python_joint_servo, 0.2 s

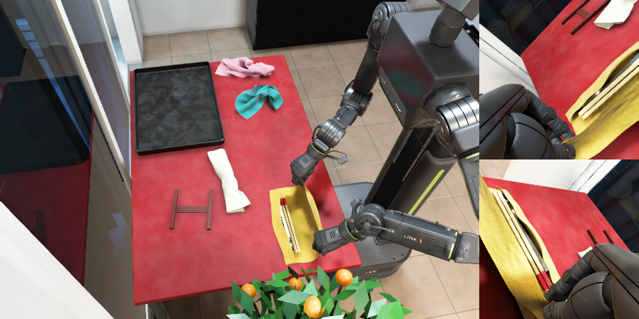R joints 6 -3 -49 109 -13 -81 24, 383 91 77, 0 0 -100, 91 41 0, 0, tips 12 30 106, 20 41 105, 6 44 106, -8 36 47, -18 35 43. L joints -23 71 -11 127 25 -48 50, 382 324 83, 0 0 -100, -100 6 0, 0, tips 12 -30 105, 19 -42 105, 5 -40 105, -9 -36 47, -18 -35 43. Torso joints 760. Base. Camera 705 749 1161, -10 -58 -81, -99 16 1
right.servo_j([0.097, -0.056, -0.849, 1.897, -0.225, -1.412, 0.412])
right.gripper.move(0.000)
right.move_thumb(0.012, 0.030, 0.106)
right.move_index(0.020, 0.041, 0.105)
right.move_middle(0.006, 0.044, 0.106)
right.move_ring(-0.008, 0.036, 0.047)
right.move_little(-0.018, 0.035, 0.043)
left.servo_j([-0.397, 1.231, -0.188, 2.212, 0.436, -0.832, 0.880])
left.gripper.move(0.000)
left.move_thumb(0.012, -0.030, 0.105)
left.move_index(0.019, -0.042, 0.105)
left.move_middle(0.005, -0.040, 0.105)
left.move_ring(-0.009, -0.036, 0.047)
left.move_little(-0.018, -0.035, 0.043)
torso.move(0.760)
base.move(0.000, 0.000, 0.000)

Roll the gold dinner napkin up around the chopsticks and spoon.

right.servo_j([0.133, -0.115, -0.772, 1.848, -0.210, -1.411, 0.333])
right.move_thumb(0.013, 0.047, 0.101)
right.move_index(0.018, 0.036, 0.103)
right.move_middle(0.005, 0.036, 0.102)
left.servo_j([-0.209, 1.196, -0.269, 2.157, 0.536, -0.889, 0.788])
left.move_thumb(0.014, -0.043, 0.100)
left.move_index(0.018, -0.036, 0.103)
left.move_middle(0.004, -0.035, 0.102)
